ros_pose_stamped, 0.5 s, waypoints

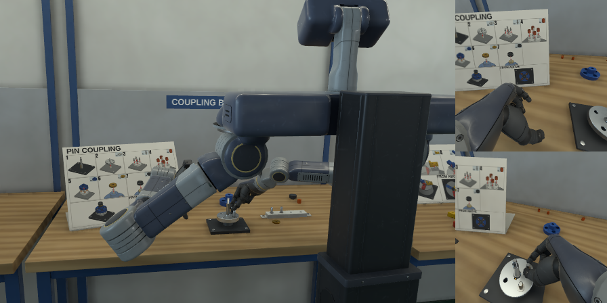R 556 93 70, 1 55 -83, 100 -1 1, 3, tips 15 33 125, 16 58 126, 7 45 65, -10 42 57, -22 41 52. L 515 298 77, 24 -49 -84, -90 -44 0, 43, tips 15 -7 124, 15 -87 125, 6 -44 74, -10 -40 66, -21 -39 59. Base. Camera -728 451 548, 95 -24 -20, -24 -97 3
right_pose: {position: {x: 0.5558, y: 0.0928, z: 0.0696}, orientation: {x: -0.680, y: -0.675, z: -0.207, w: 0.199}}
right_gripper: {position: 0.0028}
right_thumb: {thumb_x: 0.0146, thumb_y: 0.0335, thumb_z: 0.1248}
right_index: {index_x: 0.0159, index_y: 0.0575, index_z: 0.1262}
right_middle: {middle_x: 0.0067, middle_y: 0.0450, middle_z: 0.0649}
right_ring: {ring_x: -0.0099, ring_y: 0.0424, ring_z: 0.0571}
right_little: {little_x: -0.0218, little_y: 0.0409, little_z: 0.0519}
left_pose: {position: {x: 0.5150, y: 0.2981, z: 0.0770}, orientation: {x: 0.814, y: -0.505, z: 0.244, w: 0.152}}
left_gripper: {position: 0.0434}
left_thumb: {thumb_x: 0.0150, thumb_y: -0.0067, thumb_z: 0.1245}
left_index: {index_x: 0.0148, index_y: -0.0867, index_z: 0.1254}
left_middle: {middle_x: 0.0059, middle_y: -0.0436, middle_z: 0.0743}
left_ring: {ring_x: -0.0097, ring_y: -0.0399, ring_z: 0.0656}
left_little: {little_x: -0.0215, little_y: -0.0389, little_z: 0.0594}
base: {forward: 0.0000, left: 0.0000, turn_left: 0.000}

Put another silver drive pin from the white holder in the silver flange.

right_pose: {position: {x: 0.5558, y: 0.0928, z: 0.0856}, orientation: {x: -0.680, y: -0.675, z: -0.207, w: 0.199}}
right_gripper: {position: 0.0143}
right_thumb: {thumb_x: 0.0147, thumb_y: 0.0261, thumb_z: 0.1246}
right_index: {index_x: 0.0149, index_y: 0.0682, index_z: 0.1252}
right_middle: {middle_x: 0.0068, middle_y: 0.0425, middle_z: 0.0717}
right_ring: {ring_x: -0.0098, ring_y: 0.0393, ring_z: 0.0633}
right_little: {little_x: -0.0214, little_y: 0.0394, little_z: 0.0569}
left_pose: {position: {x: 0.5319, y: 0.2423, z: 0.0870}, orientation: {x: 0.782, y: -0.552, z: 0.237, w: 0.167}}
left_gripper: {position: 0.0125}
left_thumb: {thumb_x: 0.0148, thumb_y: -0.0276, thumb_z: 0.1245}
left_index: {index_x: 0.0149, index_y: -0.0639, index_z: 0.1254}
left_middle: {middle_x: 0.0059, middle_y: -0.0433, middle_z: 0.0743}
left_little: {little_x: -0.0211, little_y: -0.0390, little_z: 0.0589}
base: {forward: 0.0007, left: -0.0002, turn_left: 0.000}
